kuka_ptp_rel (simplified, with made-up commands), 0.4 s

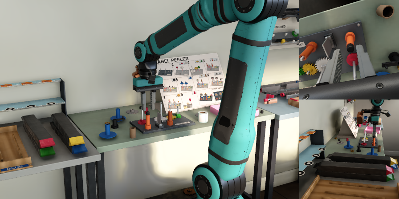R joints -27 -15 132 0 63 12, 415 178 100, 0 -1 -100, -26 97 -1, 26. Camera -1042 405 568, 95 -15 -28, -16 -99 -1

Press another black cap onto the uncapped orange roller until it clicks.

PTP_REL {A1 12.94, A2 -1.89, A3 -1.25, A4 0.16, A5 3.01, A6 -13.04}
